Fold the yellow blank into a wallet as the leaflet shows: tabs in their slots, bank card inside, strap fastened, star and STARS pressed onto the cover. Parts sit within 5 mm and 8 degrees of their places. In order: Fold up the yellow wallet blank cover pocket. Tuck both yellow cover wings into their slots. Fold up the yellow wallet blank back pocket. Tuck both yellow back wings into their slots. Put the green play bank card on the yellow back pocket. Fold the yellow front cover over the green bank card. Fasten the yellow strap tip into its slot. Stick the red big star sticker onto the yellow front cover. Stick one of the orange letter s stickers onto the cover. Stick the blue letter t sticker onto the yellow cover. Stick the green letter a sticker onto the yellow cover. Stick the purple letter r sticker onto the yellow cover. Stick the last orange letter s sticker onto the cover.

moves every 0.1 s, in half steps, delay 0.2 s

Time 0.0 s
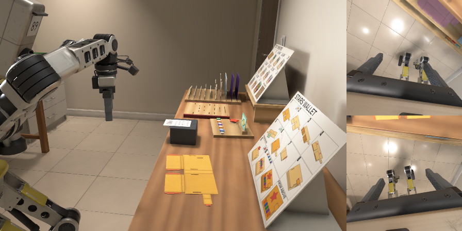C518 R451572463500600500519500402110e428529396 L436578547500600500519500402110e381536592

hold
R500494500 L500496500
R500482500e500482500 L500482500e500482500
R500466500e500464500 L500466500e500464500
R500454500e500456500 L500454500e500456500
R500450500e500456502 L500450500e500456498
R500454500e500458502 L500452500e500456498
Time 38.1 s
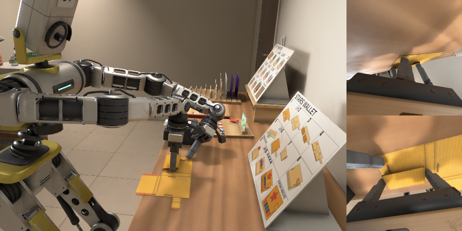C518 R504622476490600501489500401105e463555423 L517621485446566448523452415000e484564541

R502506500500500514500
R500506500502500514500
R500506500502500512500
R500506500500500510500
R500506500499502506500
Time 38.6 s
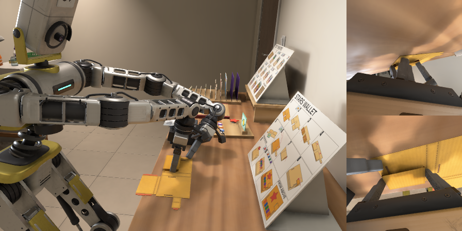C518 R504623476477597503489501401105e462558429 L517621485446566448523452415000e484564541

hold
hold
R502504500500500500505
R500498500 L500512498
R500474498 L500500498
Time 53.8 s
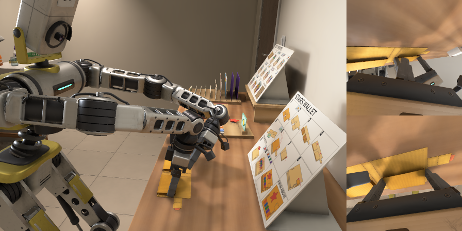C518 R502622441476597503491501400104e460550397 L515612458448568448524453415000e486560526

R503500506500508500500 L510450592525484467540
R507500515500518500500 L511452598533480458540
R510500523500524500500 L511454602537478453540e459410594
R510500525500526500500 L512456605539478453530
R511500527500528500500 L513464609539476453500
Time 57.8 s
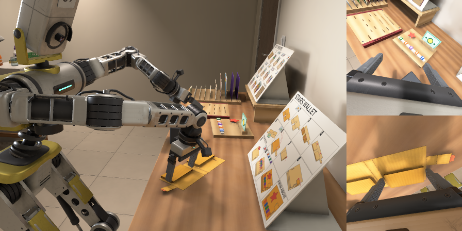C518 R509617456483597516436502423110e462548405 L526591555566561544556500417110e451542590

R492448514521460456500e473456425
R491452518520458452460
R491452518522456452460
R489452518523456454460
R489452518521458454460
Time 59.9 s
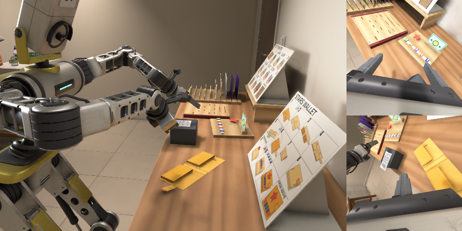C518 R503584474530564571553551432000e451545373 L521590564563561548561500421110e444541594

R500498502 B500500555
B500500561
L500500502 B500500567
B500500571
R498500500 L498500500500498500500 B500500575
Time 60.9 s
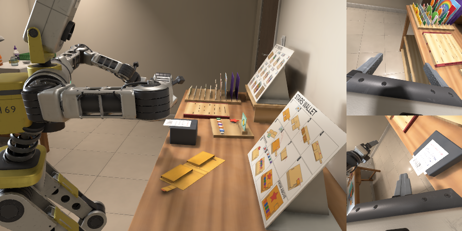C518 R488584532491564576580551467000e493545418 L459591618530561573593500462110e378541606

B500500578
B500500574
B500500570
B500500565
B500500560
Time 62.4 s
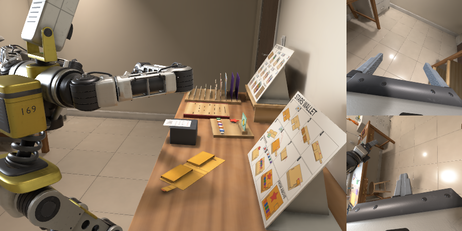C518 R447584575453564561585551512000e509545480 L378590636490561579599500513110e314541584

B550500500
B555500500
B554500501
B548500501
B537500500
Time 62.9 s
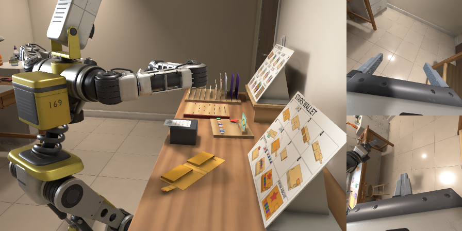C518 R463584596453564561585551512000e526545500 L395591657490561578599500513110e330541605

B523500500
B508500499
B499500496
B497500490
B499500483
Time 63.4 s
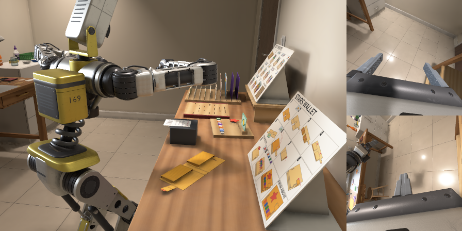C518 R471584605453564561585551512000e532545509 L402591666490561579599500513110e338541614

B501500477
R502500500 L502500500 B501500471
L502500500 B501500465
L502500500 B500500459
L502500500 B500500453
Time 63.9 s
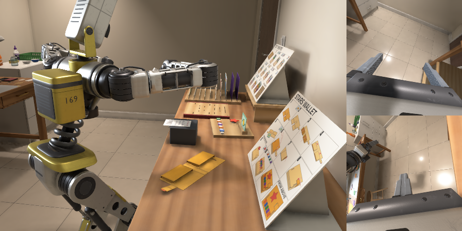C518 R480584598460564565586551504000e532545497 L417591666498561579600500503110e348541620

B500500448
B500500443
B500500439
R502500498 B500500434
L502500500 B500500430
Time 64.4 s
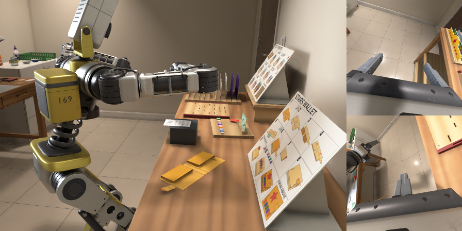C518 R497584583474564572585551486000e528545472 L450591661514561578599500483110e373541631

B500500427
B500500424
B500500422
B500500419
B500500418
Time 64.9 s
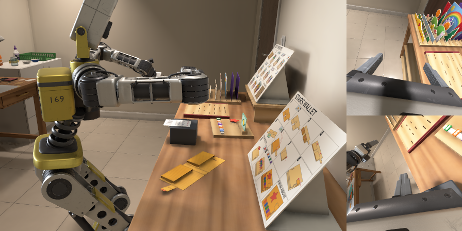C518 R515584555495564577578551463000e514546441 L492591644535561571590500456110e410541636

B500500416
B500500416
B500500416
B500500416
B500500417
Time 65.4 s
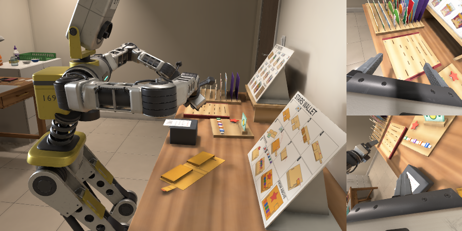C518 R526584520519564574562551440000e488546412 L532591612555561557572500430110e451541630

B500500418
B500500420
B500500422
B500500425
B500500428
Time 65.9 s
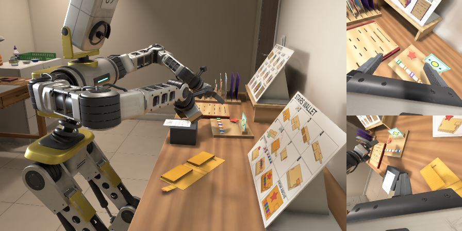C518 R525584485541564565541551424000e456546393 L558591570570561537547500412110e488541612

B500500431
B500500435
B500500440
R500500502 B500500445
B500500450
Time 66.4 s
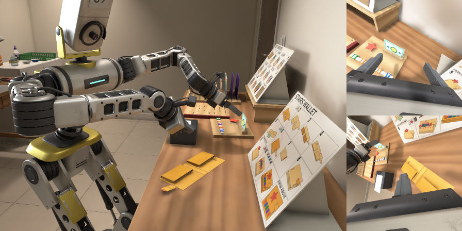C518 R515584457557564552520551416000e426546386 L570591530577561518523500403110e512541589

L500500502 B500500455
B500500461
B500500467
B500500473
L500500502 B500500479
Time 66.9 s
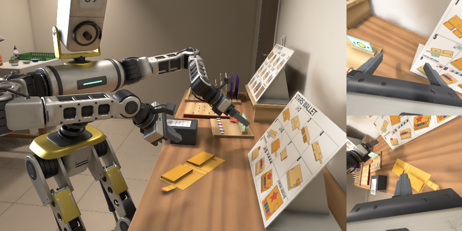C518 R506584440564564542506551414000e406546385 L572591504579561505506500400110e524541572

B500500485
R502500502 L498500502 B500500491
hold
hold
hold
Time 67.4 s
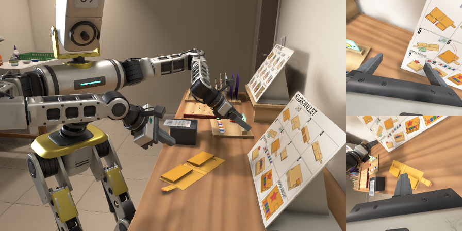C518 R503584436566564539502551414000e400546386 L571591497579561501501500400110e527541567

R500508500e500508500 L500508500e500508500
R500524500e500524500 L500524500e500524500
R500538500e500538500 L500538500e500538500
R500540500e500540500 L500540500e500542500
R500530500e500532500 L500532500e500534500
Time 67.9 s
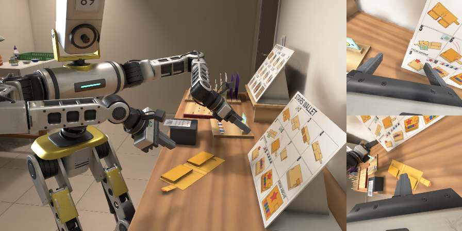C518 R503589436566564539502551414000e400550386 L571595497579561501501500400110e527546567

R500516500e500518500 L500516500e500516498
hold
hold
R500500500
hold
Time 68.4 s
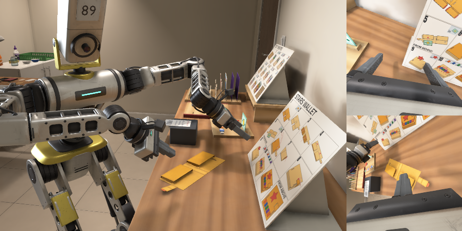C518 R503593436566564539502551414000e400555386 L571600497579561501501500400110e527550567

R498500498 L500500502
R485496484 L502488524
R468490467 L503474552500502500500
R459488460 L505478588500504500500
R461490464 L507494614500504500500
R476494478 L509506626500504500500
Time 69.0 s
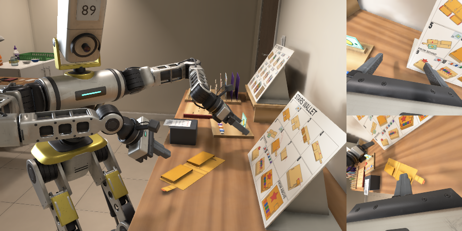C518 R497591430566564539502551414000e393555384 L572596508579561500500500400110e520556580

L508506629500504500500
L508506629502504500500e378580571
L507508627502504500500e383566550
L508506606500504500500e406544532
L505504578e434524519
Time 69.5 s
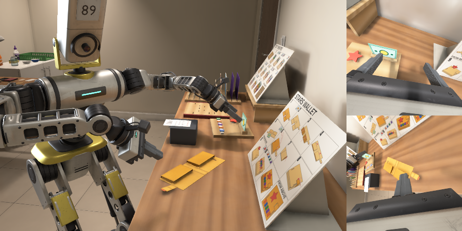C518 R494590427566564539502551414000e389556384 L574597542579561496495500400110e490578602

L501502544
L501500516
L500500502502500500500
hold
L500500500
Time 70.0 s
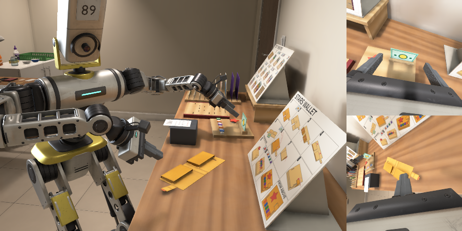C518 R494590427566564539502551414000e389556384 L575598554579561495494500400110e481581605

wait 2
L522518500500502500500
L544532499
L546534498
L534526498e521500492
L520514499
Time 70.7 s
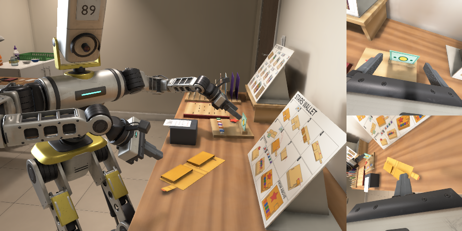C518 R494590427566564539502551414000e389556384 L581602553579561494493500400110e485579604

L506506499498500498474
hold
L500500500500502500500
hold
L500496500
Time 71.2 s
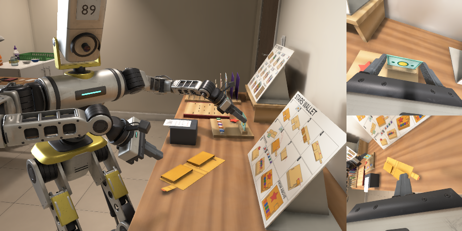C518 R494590427566564539502551414000e389556384 L584605553579561494493500400091e486580603

L500476500
L500452498500500500504
L499430492501500504500e523488494
L494422479503502508500e538482487
L475450439510508521500e561466477
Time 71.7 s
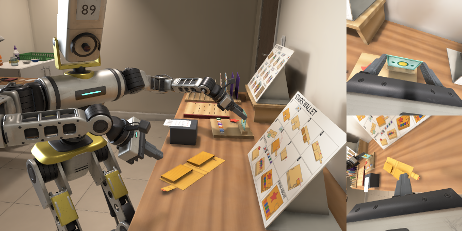C518 R494590427566564539502551414000e389556384 L584598553579561494492500400091e489578603

L455488402514514534500e576450469
L446510385517516540500e587442453
L444516384517516542500e591436440
L442516384517516542500
L440516384516518544500
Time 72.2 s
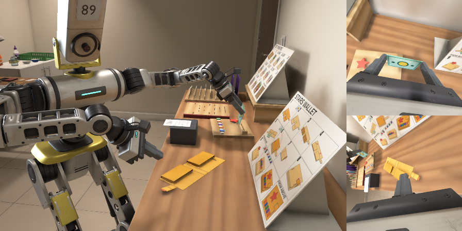C518 R494590427566564539502551414000e389556384 L575590531560580494481507402091e509564592

L442514384515518542500
L442514386515516542500
L442516386515516540500e553446381
L442518386515516538500
L442520386514514536500
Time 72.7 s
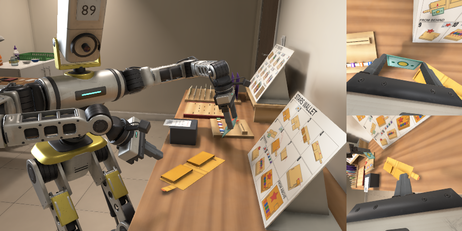C518 R494590427566564539502551414000e389556384 L558595500523597502462511408091e528548564

L442522388514514536500
L442524388512514534500
L444526388512514533500
L445526390512514533500e484516359
L445526394512512533500e468522361
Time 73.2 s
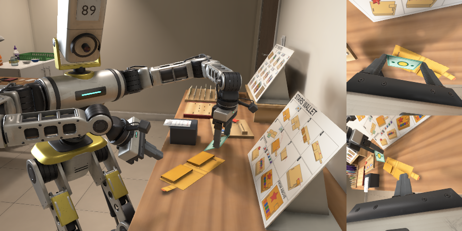C518 R494590427566564539502551414000e389556384 L543601469490598515447508416091e533546527

L454528406511510527500
L462530421508510521500
L471532438505508517500
L484546464504504510500
L494550489
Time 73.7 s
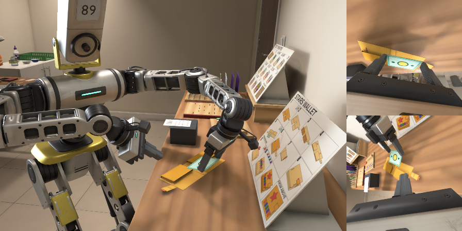C518 R494590427566564539502551414000e389556384 L530608444467590527437501423091e521555494

R500500500 L502530500
L502508500
hold
L500500500
hold
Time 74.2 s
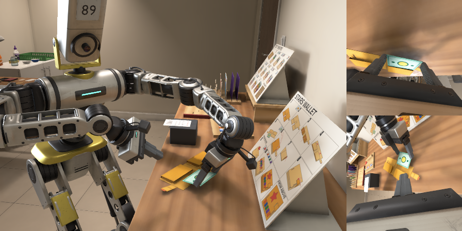C518 R494590427566564539502551414000e389556384 L528616441465589529436500423091e519559491

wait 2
L493514505503500508500
L486528511504500511500
L482526515504500510500
L481514518503500506500
L478506516503500504500
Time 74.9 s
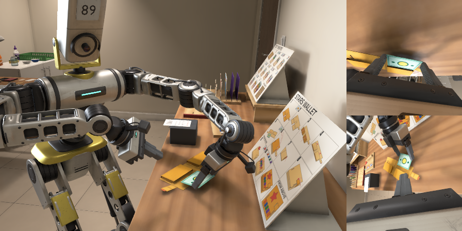C518 R494591427566564539502551414000e389556384 L526620442461587531436498423091e519562491

L478502516
L477500520500500502500
L473500523
L472502525502500502500
L472502525503500504500
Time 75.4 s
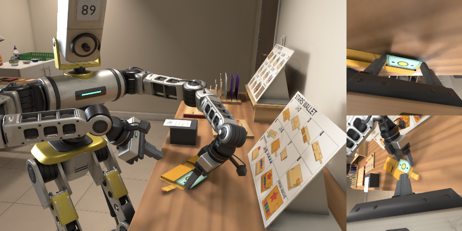C518 R494590427566564539502551414000e389556384 L520621447459585532436498423091e525561499

L471502523
L475502520
L484500513
L495500505500500502510
hold
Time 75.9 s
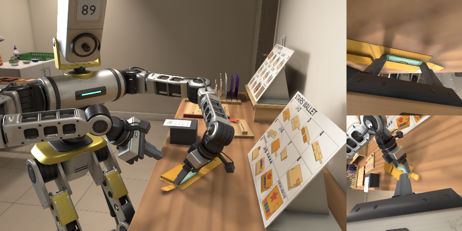C518 R494590427566564539502551414000e389556384 L513622453458584533436498423091e528561506

hold
hold
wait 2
R511520514500502500500 L510478490500498500500
R523540530500504500500 L522454486500494502509
R536560545500506500500 L527434505499478508500e510470521
